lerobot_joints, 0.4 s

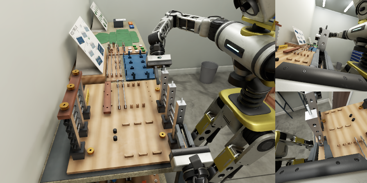R joints 90 63 -97 125 -67 46 -40, 351 -85 995, 0 71 -70, 100 0 0, 18. L joints 15 65 -42 96 -5 74 -117, 351 198 989, 1 -96 26, -100 0 0, 14. Torso joints 421. Base. Camera 538 584 1419, -10 -82 -57, -99 12 -1
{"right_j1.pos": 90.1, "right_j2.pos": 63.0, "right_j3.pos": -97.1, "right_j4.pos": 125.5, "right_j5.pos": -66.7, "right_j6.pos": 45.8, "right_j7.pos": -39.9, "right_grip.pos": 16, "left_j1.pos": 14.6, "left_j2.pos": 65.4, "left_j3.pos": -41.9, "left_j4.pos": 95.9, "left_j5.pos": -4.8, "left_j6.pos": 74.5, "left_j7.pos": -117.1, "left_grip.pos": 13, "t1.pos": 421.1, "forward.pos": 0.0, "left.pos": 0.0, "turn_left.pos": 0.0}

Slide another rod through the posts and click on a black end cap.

{"right_j1.pos": 90.2, "right_j2.pos": 62.5, "right_j3.pos": -97.2, "right_j4.pos": 125.5, "right_j5.pos": -67.1, "right_j6.pos": 45.6, "right_j7.pos": -39.2, "right_grip.pos": 0, "left_j1.pos": 14.6, "left_j2.pos": 65.4, "left_j3.pos": -41.9, "left_j4.pos": 95.9, "left_j5.pos": -4.8, "left_j6.pos": 74.5, "left_j7.pos": -117.1, "left_grip.pos": 0, "t1.pos": 421.1, "forward.pos": 0.0, "left.pos": 0.0, "turn_left.pos": 0.0}
